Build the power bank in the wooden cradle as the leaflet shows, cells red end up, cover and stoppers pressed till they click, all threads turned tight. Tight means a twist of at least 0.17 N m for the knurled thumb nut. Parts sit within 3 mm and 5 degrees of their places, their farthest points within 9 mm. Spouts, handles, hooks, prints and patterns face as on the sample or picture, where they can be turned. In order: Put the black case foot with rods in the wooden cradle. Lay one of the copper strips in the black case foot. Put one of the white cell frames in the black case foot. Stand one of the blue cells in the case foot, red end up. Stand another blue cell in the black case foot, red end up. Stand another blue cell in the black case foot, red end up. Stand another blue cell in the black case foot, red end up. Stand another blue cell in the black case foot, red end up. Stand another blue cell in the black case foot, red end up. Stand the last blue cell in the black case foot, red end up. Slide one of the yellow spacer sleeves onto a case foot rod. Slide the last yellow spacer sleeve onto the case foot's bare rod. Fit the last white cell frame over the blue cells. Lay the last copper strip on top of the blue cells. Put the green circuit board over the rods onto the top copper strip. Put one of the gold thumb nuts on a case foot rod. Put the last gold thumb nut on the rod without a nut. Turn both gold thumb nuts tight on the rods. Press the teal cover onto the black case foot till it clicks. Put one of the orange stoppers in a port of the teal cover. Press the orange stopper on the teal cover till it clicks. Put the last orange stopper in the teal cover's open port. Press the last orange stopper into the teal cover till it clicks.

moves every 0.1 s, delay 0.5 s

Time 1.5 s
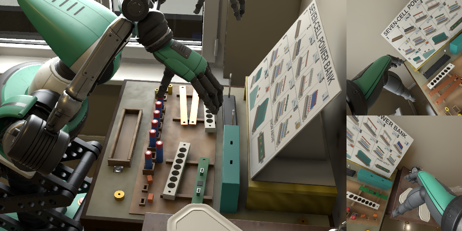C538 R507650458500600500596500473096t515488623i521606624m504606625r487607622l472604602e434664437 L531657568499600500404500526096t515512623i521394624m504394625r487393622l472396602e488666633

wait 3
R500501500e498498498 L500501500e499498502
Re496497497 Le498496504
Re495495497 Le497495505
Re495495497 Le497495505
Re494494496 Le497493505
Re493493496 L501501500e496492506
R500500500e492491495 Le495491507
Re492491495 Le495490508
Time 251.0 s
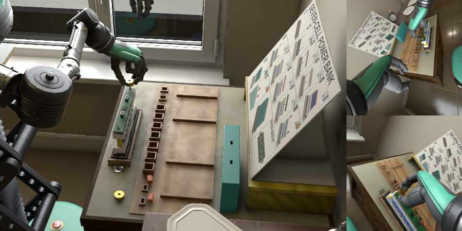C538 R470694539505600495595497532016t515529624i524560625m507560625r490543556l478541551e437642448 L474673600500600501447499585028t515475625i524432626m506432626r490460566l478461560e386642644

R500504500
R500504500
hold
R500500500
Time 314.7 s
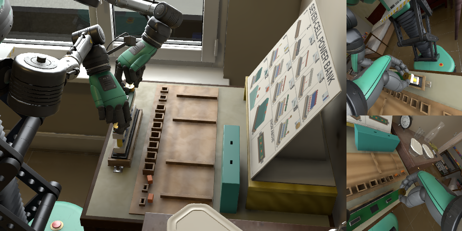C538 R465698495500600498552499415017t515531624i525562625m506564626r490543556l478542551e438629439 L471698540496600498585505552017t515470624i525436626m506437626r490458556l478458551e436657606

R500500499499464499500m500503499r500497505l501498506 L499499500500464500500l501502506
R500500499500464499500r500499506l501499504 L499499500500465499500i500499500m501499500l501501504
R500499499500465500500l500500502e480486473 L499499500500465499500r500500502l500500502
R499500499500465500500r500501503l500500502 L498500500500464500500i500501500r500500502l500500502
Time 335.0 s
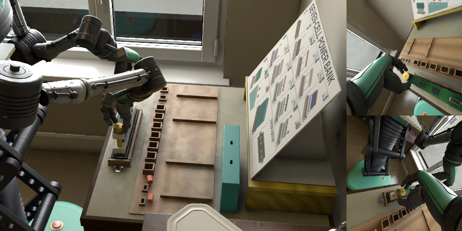C538 R465698495497600502430497571032t515523624i523570626m507570625r490540566l479539560e431624424 L470698539499600499430499429031t515477624i523430626m506430625r490459566l478461560e394688571

R500500500500503500500 L500500500500503500500i500506500
R500500500500504499500 L500500500500504500500t500496500i500506500m500505500
R500499500500504499500 L500500500500504500500t500496501i500507500m500505500
R500499500500504500500 L500500500500504500500t500497500i500501499m500505500
R500500500500504500500 L500500500501504500500t500496500m500501500
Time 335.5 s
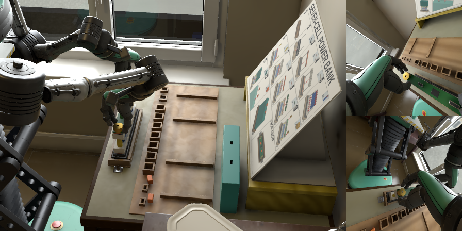C538 R466698495497600501428498569032t515523624i523570626m507570625r490540566l479539560e432623425 L470698539499600500432499427031t515477624i523431626m506430625r490459566l478461560e395688570

R499500500500506500500 L500499500501506499500t500498499i500504499m500501499
R499500499500509500500 L500499500500510499500t501488497i499510498m500506497r500500498l501499498
R500499499500515500500 L499500500500515499500t501481494i498513497m500510496r500500497
R499499500500520500500e488497485 L499500500500520499500t501481494l501499497
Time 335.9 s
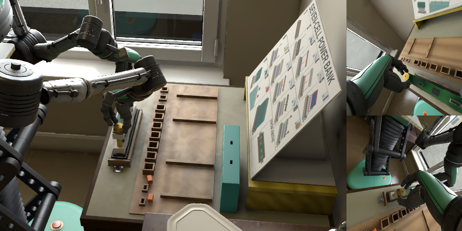C538 R466698495498600501431498573032t515523624i523570626m507570625r490540566l479539560e431623424 L470698539499600500428499430021t515472624i524436626m506436626r490459566l478461560e395688571

R499499500500523499500 L499500500500523499500r500500497l501500497
R499500499500523499500 L499500500500524499500t499481493i498511496m499509496r500500497
R499500499501518500500e490493488 L499500500501519499500t498478492i498513496m499510496r500500497l500500498
R500500500501511500500 L499500500500511500500t497476491i498514495m499511495r500500497l500500498
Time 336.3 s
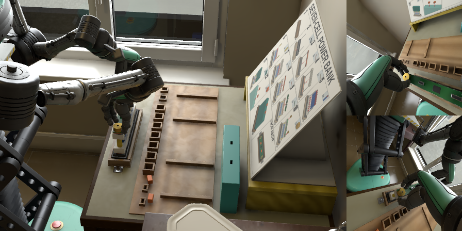C538 R466698495498600501440498580032t515523624i523570626m507570625r490540566l479539560e429623421 L470698539500600501420500440017t516470624i524439625m506437625r490459565l479461559e393688575

R500499501500506500500 L500500501500506500500t496476490i498516494m500511495l500500498
R500500500500499500500 L500500500500500500500t495476491r500499497l500499498
Ll500499498
Lt493476491r500499497l500499498
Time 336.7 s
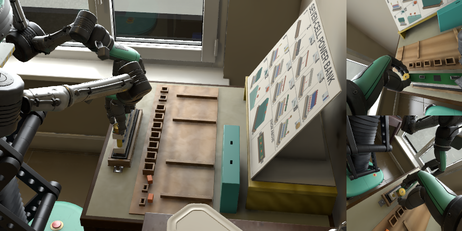C538 R465698495499600501466499594032t515523624i523570626m507570625r490540566l479539560e424622416 L470698539501600501406501465015t519469624i523439626m506439625r490460562l479460556e391688583

R500500500500500500500 L500500500500500500500
hold
Lt492476491r499499499l500499499
R500499500500506500500 L500500500500506500500
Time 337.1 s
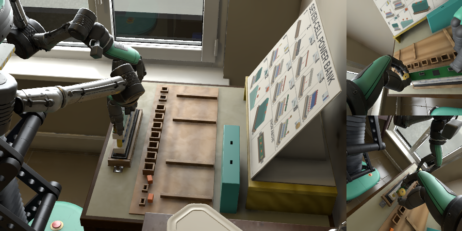C538 R465698495499600501475498597032t515523624i523570626m507570625r490540566l479539560e423621414 L470698539502600501403502474013t520468624i524439626m505440624r490460559l479460553e391688586

R499499500500512500500 L499500500500513499500
R499499500500516500500 L499500501500516499500
R499499500500516500500 L499500502500516499500t491476490i497514495m501510496r500499500
R500499500500511500500 L500500502500512500500
R500500501
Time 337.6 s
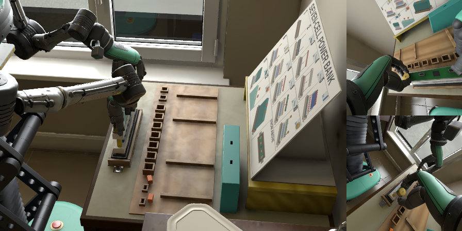C538 R465698495499600502474498596032t515523624i523570626m507570625r490540566l479539560e423621414 L470698539501600501404502473014t520468624i524440626m505440625r490459557l478459551e391688585

L500500501500502500500t488478491m500512495
hold
hold
hold
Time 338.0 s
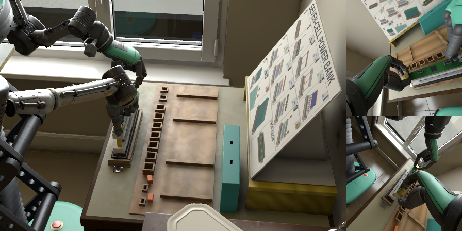C538 R465698495499600502494498600032t515523624i523570626m507570625r490540566l479539560e420619411 L470698539503600501400503492012t520467624i525441625m505439625r490458556l478458551e390687591

Lt488477490
R501500500
hold
hold
hold
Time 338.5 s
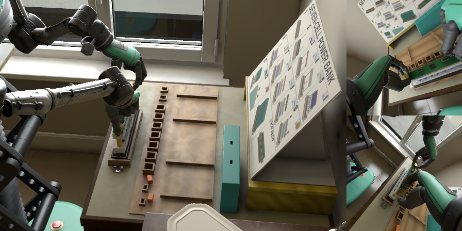C538 R465698495499600502498498600032t515523624i523570626m507570625r490540566l479539560e420619411 L470698539503600501400503497012t519467624i525441625m505438625r490457556l478458551e390687593

Rt500496500i500504500m500505500 Lt493487495i498508497m501508497
R499499501t500490500i500510500m500510500 L500499502t498498500i500501500m500501500
R499498501t500488500i500513500m500512500 Lt500501500i500499500m500499500
R501497500500501500500m500509500 Lt499501500i500499500m500498500
R506495498500504500500e500494500 L500498501t499502500i500498500m500498500
R512493496500508500500 L500497502t498502500i500498500m500498500
R518494495500512500500 L501492507500503500500t497507500i500491500m500493500r500501502l500501502
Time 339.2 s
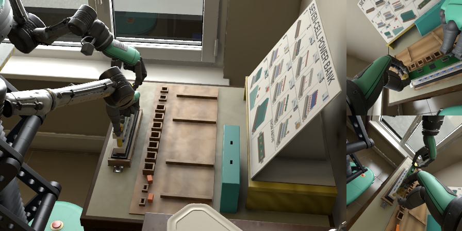C538 R465698494499600502498498600034t515522624i523571626m507571625r490540566l479539560e420619411 L470698539503600501400503497012t519467624i525441625m505438625r490457556l478458551e390687593

R522498494499516500500 L501488514500507500500t495508500i499490499m501494500r500503504l500501503
R525499494499518500500 L502486524500512500500t496506500i498492499r500502506l501502506
R525499493500518500500 L502487532500516501500t498502500i499498500r500501503l500501504
R525500493500518499500e505492504 L502487537500518501500r500500502l500500503
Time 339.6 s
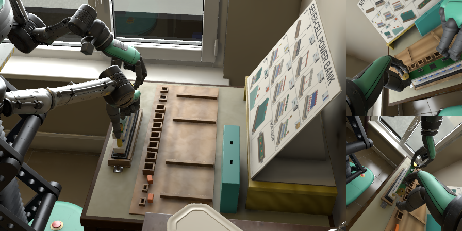C538 R466697494499600502500498600057t515511624i523583626m507583625r490540566l479539560e420618411 L470698539502600501400502497017t520470624i525438626m505436626r490457556l478458551e390687593

R525500493499518499500e506489506 L503486538500518501500t499499500r500500502l500500502
R525500493499518500500e507490507 L503486538500518501500
R526498492500518500500e507487508 L503484538500518500500r500500502
R525502492500518500500e508489509 L502488537500519501500r500500502l501500501
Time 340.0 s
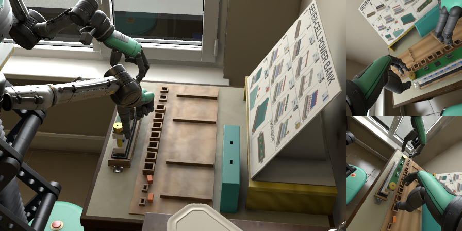C538 R475696492499600501521499598058t515511624i523584626m507583625r490540566l479539560e420616411 L470693545503600501400502507033t516477624i524429625m506430626r490460560l478459554e390685598

R527497493500518499500e508493509 L503485537500519501500r500500502
R525500493499518500500e507497508 L503486538501518501500r500500502
R525500493499518500500e507500508 L502486538501518501500l500501501
R526499492499518499500e507501508 L502486537500519501500
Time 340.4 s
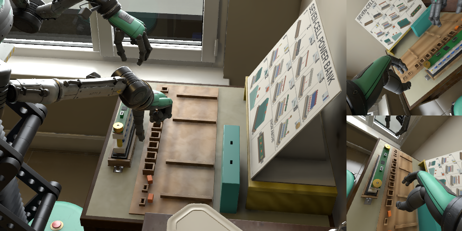C538 R486695489500600501546499589058t515511624i523584626m507583625r490540566l479539560e422612413 L471687561501600500405501533032t515477624i524429626m506430626r490460563l478460558e387679612

R526499493500518499500e509502510 L503486537500519501500
R525500493500519500500e509501511 L503486536500518500500
R525500493500519500500e510499513 L503487533500516500500
R525499493499518500500e511500515 L502490525500512501500
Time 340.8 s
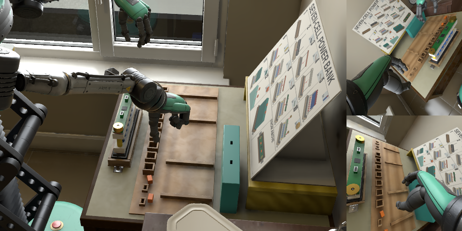C538 R497696486500600500568500573058t515511624i523584626m507583625r490540566l479539560e426610417 L472682577500600501418500557032t515477624i524430626m506430626r490460565l479460559e386672622

R525500492499518500500e511500516 L501494517501508501500
R526499492500518499500 L500496509501504500500
R525501492500518500500
R525500493500518500500
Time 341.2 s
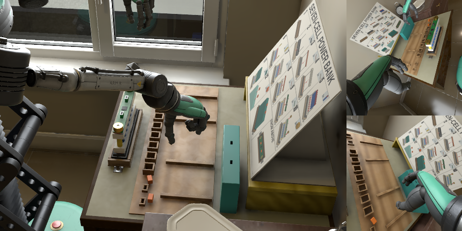C538 R508696483500600500585500553058t515511624i523584626m507583625r490540566l479539560e429610421 L473676592500600500436500577032t515477624i524430626m506430626r490460566l478461559e389667628

R525499493499518500500 L500500499
R524499494499518500500
R522501494499516499500
R517505495499512499500 L500500500
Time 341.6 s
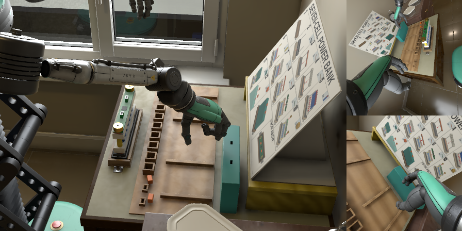C538 R520696479500600499597500525058t515511624i523584626m507583625r490540566l479539560e435611430 L474673601500600501447499585032t515477624i524430626m506430626r490460566l478461559e391664631

R511509496500508500500
R506506498500504500500
hold
hold
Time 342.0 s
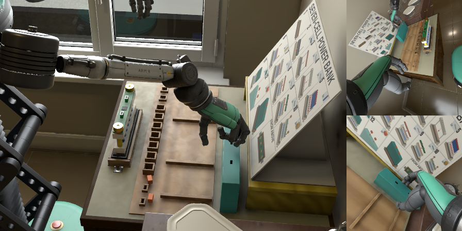C538 R529696476499600498600501502058t515511624i523584626m507583625r490540566l479539560e438614436 L474673600499600501446499584032t515477624i524430626m506430626r490460566l478461559e391664631

hold
hold
hold
hold
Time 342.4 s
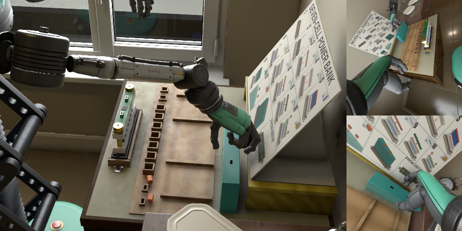C538 R535698475499600498599501489058t515511624i523584626m507583625r490540566l479539560e441617442 L474673600499600501446499584032t515477624i524430626m506430626r490460566l478461559e391664631

R500499499
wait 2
R500500500
R500501500t500504500i500498500m500497500
R500506500t500506500i500496500m500495500
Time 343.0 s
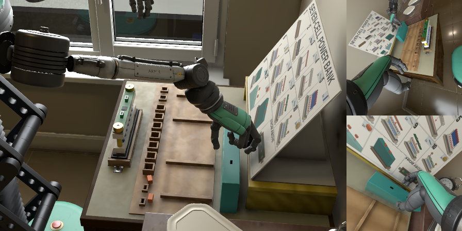C538 R535698475499600498599501489058t515511624i523584626m507583625r490540566l479539560e441617442 L474673600499600501446499584032t515477624i524430626m506430626r490460566l478461559e391664631

R499510500t500506500m500495500e502503504
R499513500t500505500i500496500m500495500
R500512500t500504500i500495500m500495500
R500509500t500503500i500495500m500495500
R500505500t500503500i500494500m500495500
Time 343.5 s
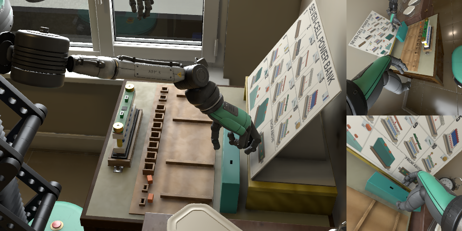C538 R535699475499600498599501489055t515512624i523583626m507582625r490540566l479539560e441617442 L474673600499600501446499584032t515477624i524430626m506430626r490460566l478461559e391664631

R500502500t500504500i500494500m500495500
Ri500494500m500495500
R499501500t500499500i500497500m500500499
Rt501513498i500493499m500494498r500500499l500500499
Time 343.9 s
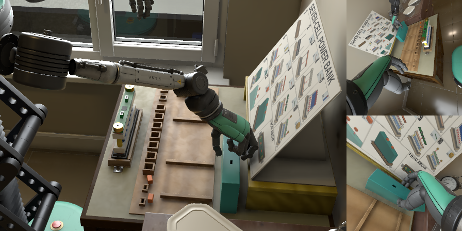C538 R535704475499600498599501489043t515518624i523577626m507576625r490540566l479539560e441620444 L474673600499600501446499584032t515477624i524430626m506430626r490460566l478461559e391664631

Rt502526493i499488497m499488496r500500497l500500497
Rt504536488i498483495m499483494
R500499500r500500497
R500490500t504536487i498481494m499482493r500500497l501500497
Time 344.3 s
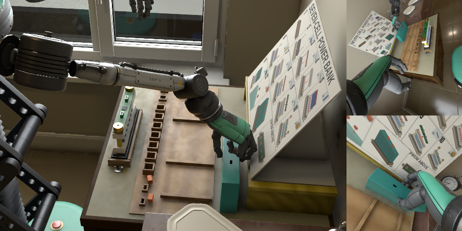C538 R535705475499600498599501489038t515519625i523572626m507572626r490540566l479539560e441621444 L474673600499600501446499584032t515477624i524430626m506430626r490460566l478461559e391664631

R499479501
R491470506r500500497
R480468513m500482494r500500497l500500498e493471485
R469472520e492470485
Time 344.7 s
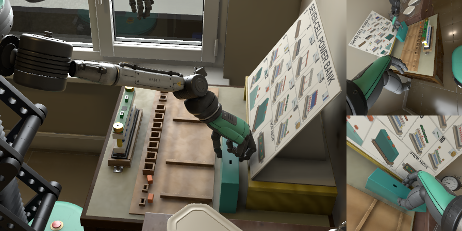C538 R535705475499600498599501489034t515522624i523571626m506571625r491540563l479539557e441621444 L474673600499600501446499584032t515477624i524430626m506430626r490460566l478461559e391664631

R461479525e491473486
R457484527t503535487r499501498l500501498e493478490
R457484527e492480492 Le500500500
R458482527501500501500e493481494
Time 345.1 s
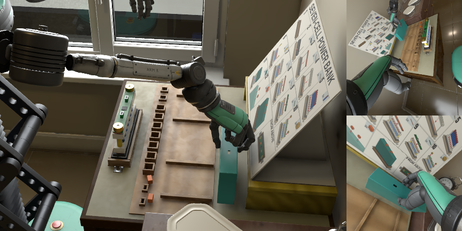C538 R532696476499600498599501489034t515522624i523571626m506571625r491540560l479539554e440616441 L474673600499600501446499584032t515477624i524430626m506430626r490460566l478461559e391664631

R457484528e495485497
R457483528r500502499l500501499e496485500
R457484527e497485503
R457484527e498485506
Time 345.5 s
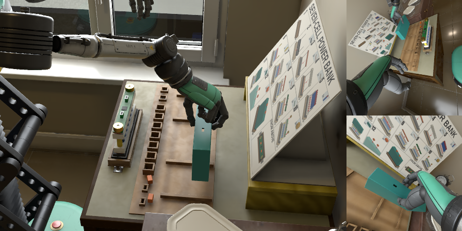C538 R516688486500600498599500489034t515522624i524570626m507571625r490540558l479540552e437605435 L474673600499600501446499584032t515477624i524430626m506430626r490460566l478461559e391664631

R457484528e499486508
R457483528e500487510
R457484528e501487513
R460486526
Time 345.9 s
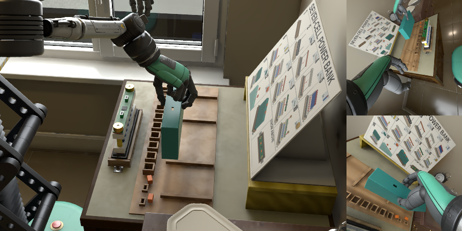C538 R498681498500600499599500489034t515522624i524570626m507571625r490541557l478541551e435598434 L474673600499600501446499584032t515477624i524430626m506430626r490460566l478461559e391663631

R465491523
R477502515
R490511507
R497510501
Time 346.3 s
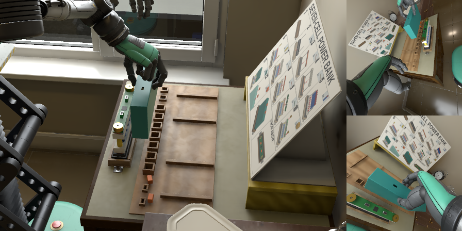C538 R480674509500600499599500489034t515522624i524570626m507571625r490542556l478541551e434592436 L474673600499600501446499584032t515477624i524430626m506430626r490460566l478461559e391664631

hold
hold
hold
R501500500498500500500
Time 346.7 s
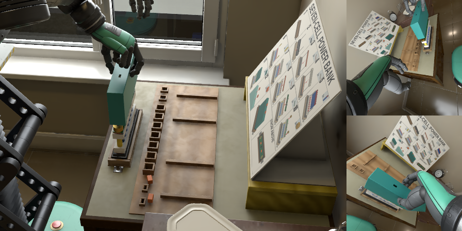C538 R468672517499600499599500489034t515522624i524570626m507571625r490542556l478541551e435589442 L474673601499600501446499584032t515477624i524430626m506430626r490460566l478461559e391664631

R501500500497501500500
R501501500t505535487r500501500l500501500
R501502500
R500503499
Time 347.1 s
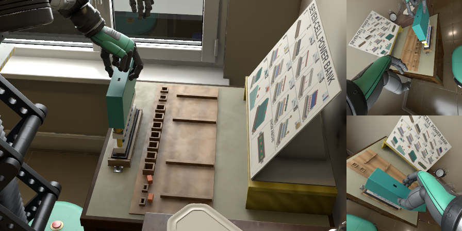C538 R468674517499600499599501489034t515522624i524570626m507571625r490542556l478541551e436590443 L474673600499600501446499584032t515477624i524430626m506430626r490460566l478461559e391664631

R499504499
R499503500
hold
hold
